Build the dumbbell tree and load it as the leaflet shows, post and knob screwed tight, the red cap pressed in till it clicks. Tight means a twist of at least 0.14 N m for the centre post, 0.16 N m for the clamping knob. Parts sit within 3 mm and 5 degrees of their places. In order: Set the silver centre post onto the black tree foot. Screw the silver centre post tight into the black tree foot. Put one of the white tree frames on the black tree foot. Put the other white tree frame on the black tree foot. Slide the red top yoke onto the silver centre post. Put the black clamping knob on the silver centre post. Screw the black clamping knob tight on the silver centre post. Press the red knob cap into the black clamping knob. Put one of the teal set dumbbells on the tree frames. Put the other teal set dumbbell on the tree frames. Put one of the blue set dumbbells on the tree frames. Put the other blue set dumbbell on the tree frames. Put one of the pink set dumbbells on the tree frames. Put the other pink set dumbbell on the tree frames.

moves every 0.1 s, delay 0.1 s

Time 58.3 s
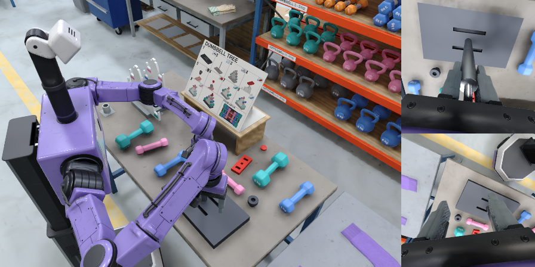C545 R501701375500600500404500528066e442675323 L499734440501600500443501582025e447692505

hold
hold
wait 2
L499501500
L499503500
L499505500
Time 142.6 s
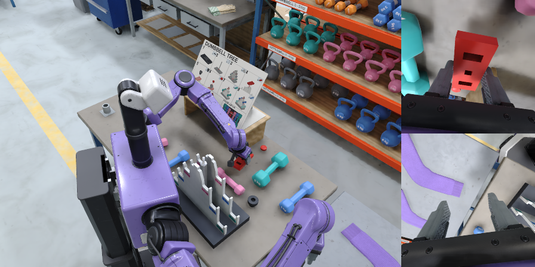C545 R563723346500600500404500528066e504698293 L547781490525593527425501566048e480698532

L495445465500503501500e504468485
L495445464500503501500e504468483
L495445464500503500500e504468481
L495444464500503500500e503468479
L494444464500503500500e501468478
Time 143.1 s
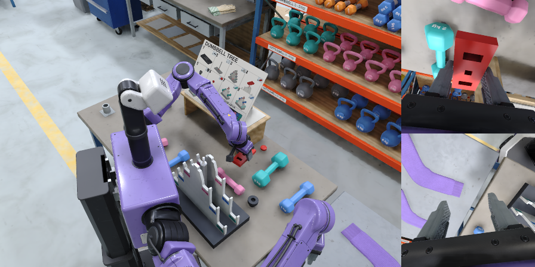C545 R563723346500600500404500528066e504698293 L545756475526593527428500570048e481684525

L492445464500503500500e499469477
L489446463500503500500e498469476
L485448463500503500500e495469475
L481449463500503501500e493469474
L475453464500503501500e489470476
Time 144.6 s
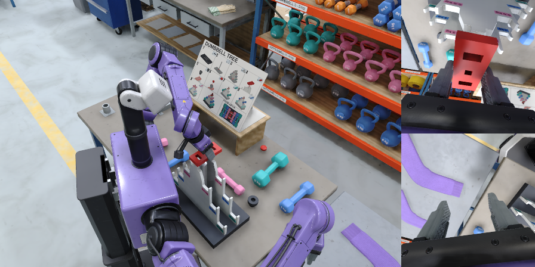C545 R562723346500600500404500528066e504698293 L501715440530593523439500579048e463653508

hold
hold
hold
L500501500
L499503501
L499505501
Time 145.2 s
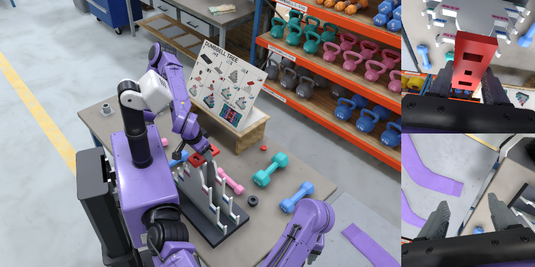C545 R563723346500600500404500528066e504698293 L500716440529593523439500579048e463653508

L499506501
L500506501
L500506500
L500506500
L500506500
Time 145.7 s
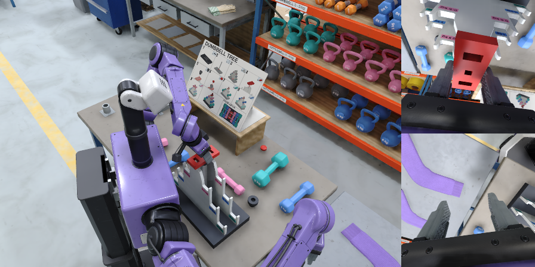C545 R563723346500600500404500528066e504698293 L500719440529593523439500579048e463653508

L500506500
L500506500
L499507500
L499506500
L500506500e505502501
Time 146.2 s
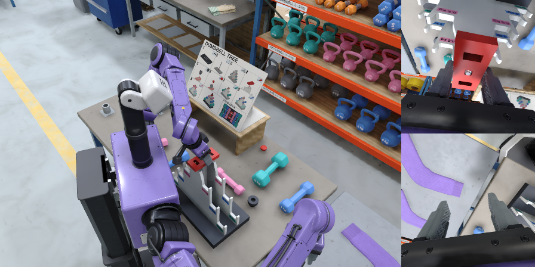C545 R563723346500600500404500528066e504698293 L500722440529593523439500579048e464654508

L500506501e506503500
L500507500
L500507500
L499505500
hold
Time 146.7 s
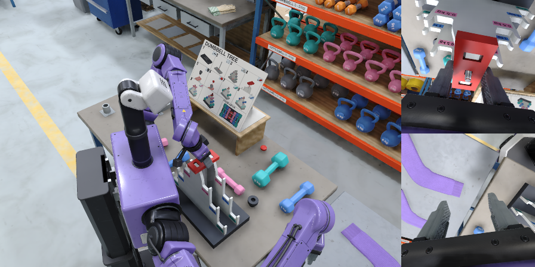C545 R563723346500600500404500528066e504698293 L500725440529593523439500579048e466654508

hold
L500502501
hold
hold
L500500500500500500500
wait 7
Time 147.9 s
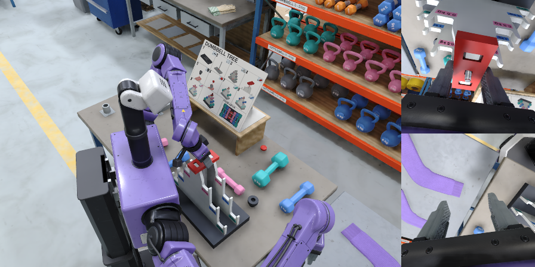C545 R563723346500600500404500528066e504698293 L500725440530593523439500579048e466654508

L500500500500500500512
hold
hold
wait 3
R498507512500502500500 L501489502
R497515525500503500500 L504478505
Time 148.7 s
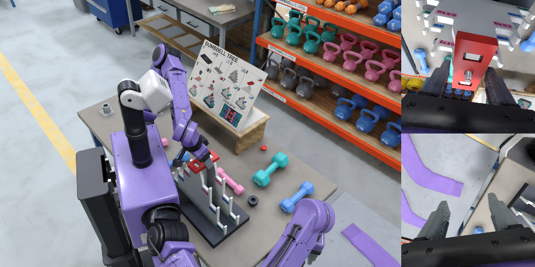C545 R563723346500600500404500528066e504698293 L500725440530593523439500579060e466654508

R495525541500505500500 L511472513499500501500e490503513
R494530550500506500500 L518476522498500503500e494510520
R493534556500507500500 L525493532496500505500e501521529
R493536558500507500500 L530512538495500507492e506530534
R492536558501507499500 L532525541495500507500e508536535
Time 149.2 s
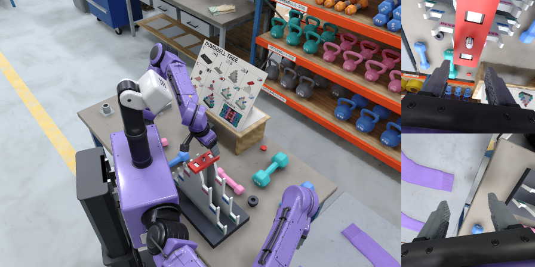C545 R560736366500600499407500536066e510693298 L507716449526595519439501579060e463657515

R492536558501507499500 L532528542494499507500e507538533
R492535558501507499500 L532528542494499507500e504538530
R492535558501508500500 L531528542494500508500e503536526
R493535558502508500500 L532529542494500508500e503534521
R493535558502508500500 L532529542494500507500e503532518
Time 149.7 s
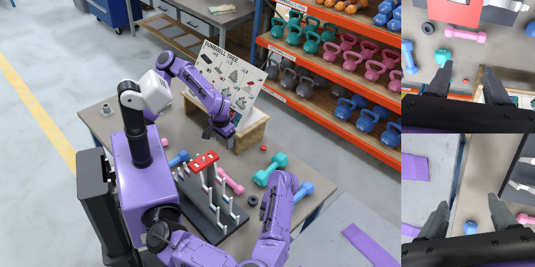C545 R557752392500600498412500547066e524687314 L522729467513599510438500579052e466674529

R493535557502508499500 L532528541494500507500e504530514
R492535557501507499500 L531527540495500507500e505526510
R492535558501507499500 L526523535495500506500
R492535558501507500500e518510558 L521518528496500504500
R492535558501507500500e515516558 L513511516
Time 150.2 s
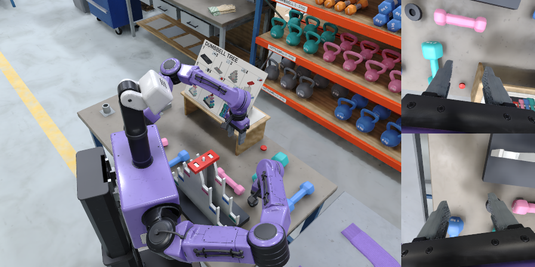C545 R555768418500600499418501557066e536687338 L536741485501600501438500579052e468687535

R492535555501507500500e511520556
R494534544501506499500
R496531531502504499500
R498521516
hold
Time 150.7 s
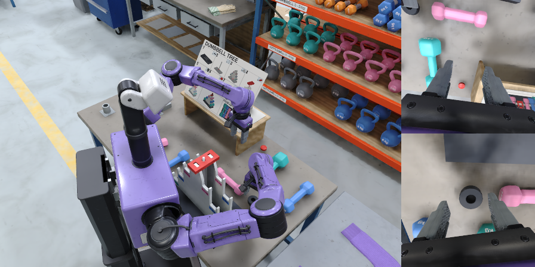C545 R552783438500600499423500564066e541694361 L538743487501600500438500579052e469689535

hold
hold
hold
R501505501500501500500
R501511501 L500500501
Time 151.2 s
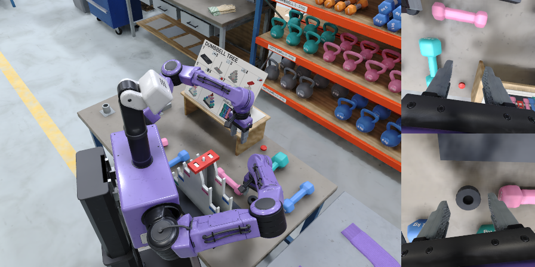C545 R552785439500600500423500564066e542696362 L538743487501600500438500579052e469689536

R501514501
R500513501
R500511500
R499511499e502510501
R500511499e502510501
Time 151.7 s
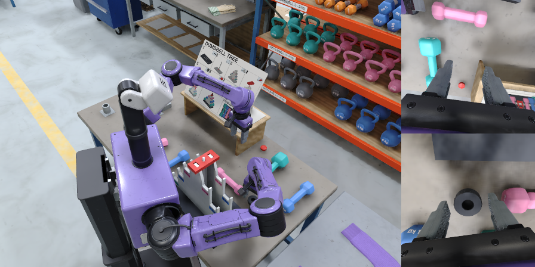C545 R552790439500600500424500565066e542698364 L538743488501600500438500579052e469689536

R500511500
R500508500
hold
hold
hold
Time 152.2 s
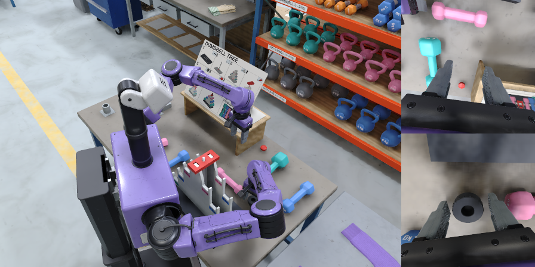C545 R552794439500600500424500565066e543701364 L538743488501600500438500579052e469689536

R500500500500500500463
hold
hold
hold
R500492500
R499479499
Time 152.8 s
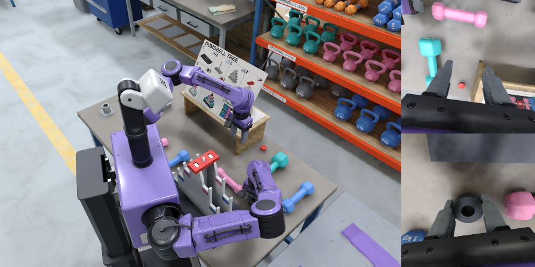C545 R552794439500600500424500565045e543701365 L538743488501600500438500579052e469689536

R495462498
R488448496e494470487
R483440495e492467484
R480436494e489465483
R479436493e487464484
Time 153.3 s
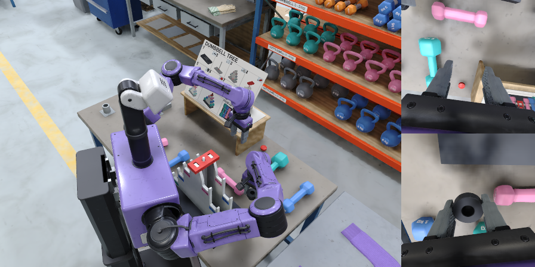C545 R549777438501600501424500565045e541691360 L538743488501600500438500579052e469689536

R478436492e485464485
R478436493e483466486
R477436493e482468487
R477437492e480469487
R475437491e479470487
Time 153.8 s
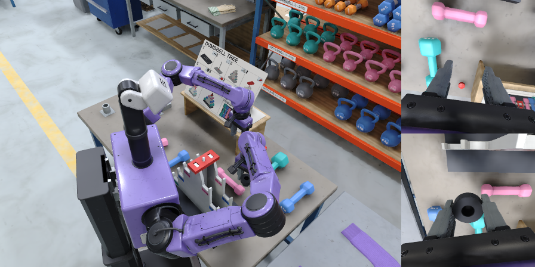C545 R540748435501600501424500565045e534675353 L538743488501600500438500579052e469689536

R472439491e477471488
R468442491e476472490
R461449495e475473495
R452458503e475475503
R444469511e476476513
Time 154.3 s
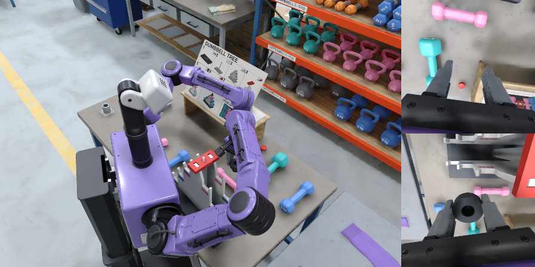C545 R527721431500600501424500565045e523662347 L538743487501600500438500579052e469689536

R439477518e476478520
R444487519e480482522
R455499516e486489520
R471505510
R486505504
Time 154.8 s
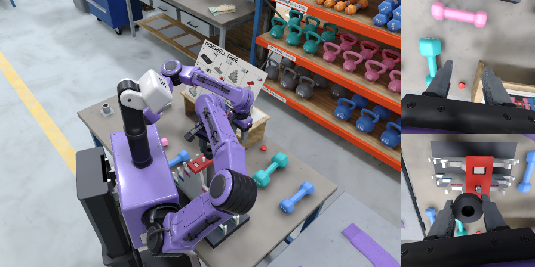C545 R502712438501600500424501565045e513653355 L538743488501600500438500579052e469689536

hold
R499500500500500500500 L500500499
hold
hold
R500501500
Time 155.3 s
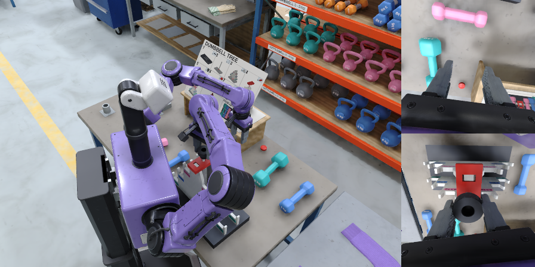C545 R499714439500600500424500565045e512652357 L538743487501600500438500579052e469689536

R500503501
R499505501
R499505501
R499505500
R500506500
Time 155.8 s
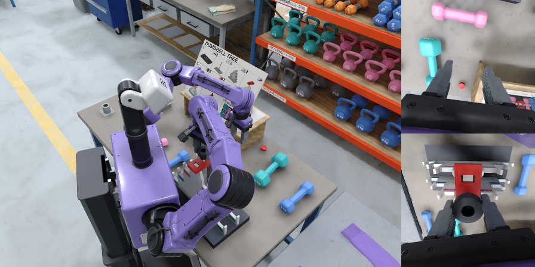C545 R499715440500600500424500565045e513652357 L538743487501600500438500579052e469689536

R500506500
R500506500
R500504500
hold
R499502500
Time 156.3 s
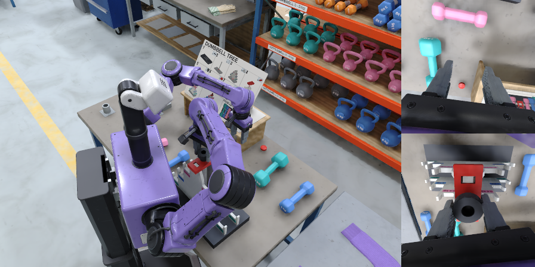C545 R499717440500600500424500565045e513653358 L538743487501600500438500579052e469689536

hold
hold
R500500500
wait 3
R499501500500521500500
R499501500500543500500e475484499
R499501500500559500500e473483499
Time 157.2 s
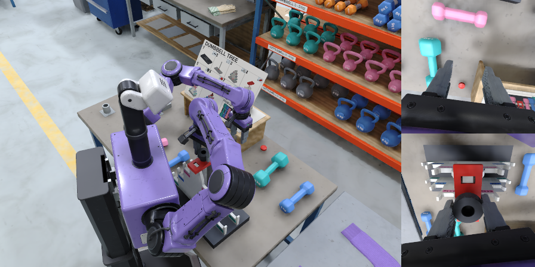C545 R499717440500600500428500569045e512652357 L538743487501600500438500579052e469689536

R499500500500559500500e482490500
R499500500500541500500
R499500500500520500500e498499500
hold
hold
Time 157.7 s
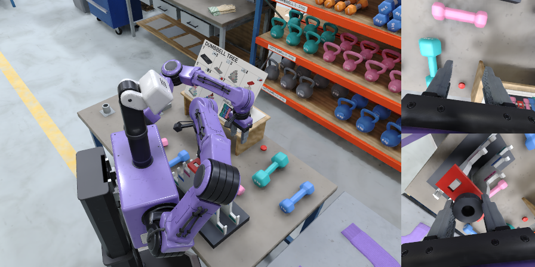C545 R499717440500600500491500600045e504647357 L538743487501600500438500579052e469689536

hold
R499500500500500500510
hold
hold
hold
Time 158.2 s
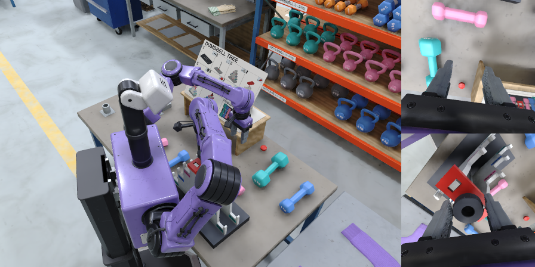C545 R499717440500600500491500600055e505648357 L538743487501600500438500579052e469689536

R500500500500496500500
R500500500500477500500
R500500500500456500500e526516502
R500500500500441500500
R501500500500436500500e536526504
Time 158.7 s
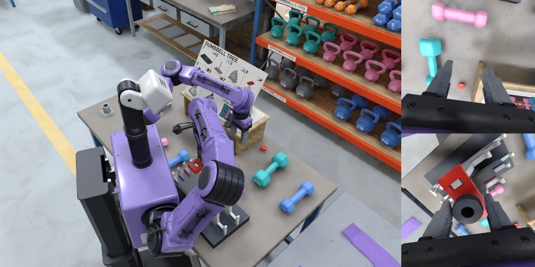C545 R498717440500600500467500594055e509650357 L538743487501600500438500579052e469689536

R501500500500435500500
R500500500500435500500e533530508
R500500500500435500500
R500500500500435500500e529532511
R500500500500435500500
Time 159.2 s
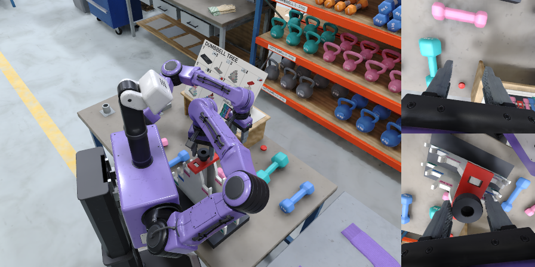C545 R499717440500600500402500521055e524662359 L538743487501600500438500579052e469689536

R499501500500435500500e523534514
R499501500500436499500
R499501500500436499500e518535516
R500500500500435500500
R500500500499435500500e514536518
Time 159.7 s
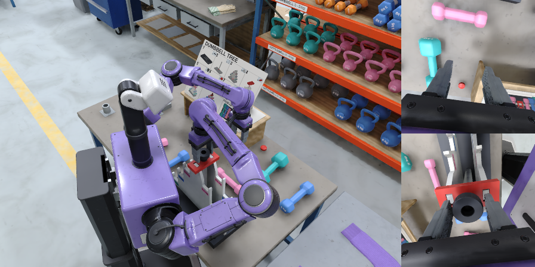C545 R499717440500600501431501428055e534677365 L538743487501600500438500579052e469689536

R500500500499435500500
R499500500500436500500e508533518
R500500500500436500500e505523512
R500500500500435500500e503513506
R500500500500435499500e500501502
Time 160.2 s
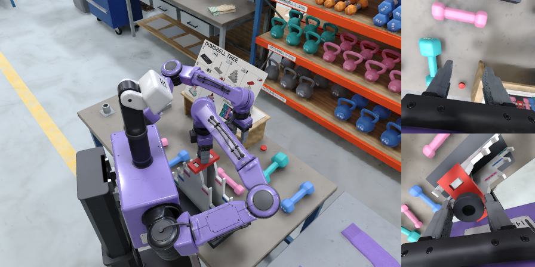C545 R499717440499600500526500403055e539692372 L538743487501600500438500579052e469689536

R499500500500435500500e500501501
R499500500500435500500e500500500
R500500500500435500500e500500500
R500500500500435500500e500500500
R500500499500435500500e500500500
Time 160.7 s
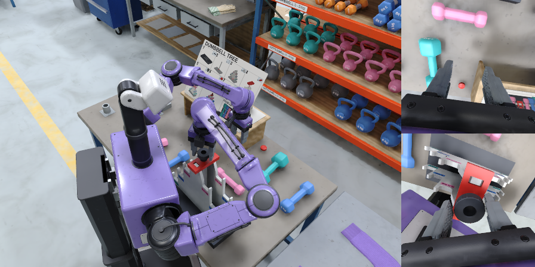C545 R498717440500600500596500472055e539692373 L538743487501600500438500579052e469689536

R500500499500435500500e500500500
R500500500500435500500e500500500
R500500500500435500500
R500500500500439500500
R500500500500458500500
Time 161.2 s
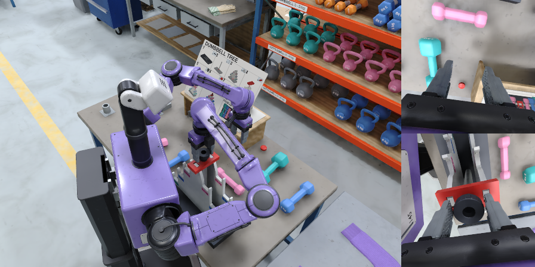C545 R498717440500600500574500568055e539693373 L538743487501600500438500579052e469689536

hold
R500500500500495500500
R500500500500499500479
hold
hold
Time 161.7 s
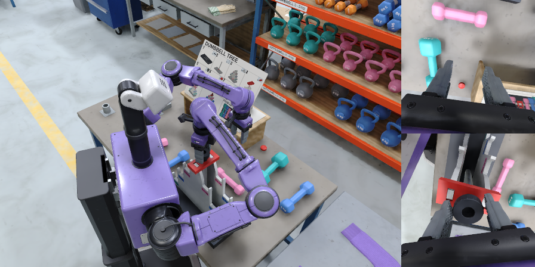C545 R499717440500600500544500590053e540697376 L538743487501600500438500579052e469689536

hold
R500500500500504500500
R500500500500523500500
R500500500500545500500
R500500500500560500500
